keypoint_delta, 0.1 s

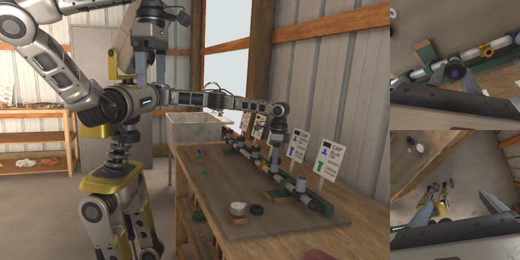R -101 31 619, 0 100 0, -20 0 -98, 110. L 345 362 1020, 0 100 0, 37 0 93, 45. Base. Camera 499, 1 23 97, 100 -2 0

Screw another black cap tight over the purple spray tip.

R500500500 L501501499490500516509500486 B500500500
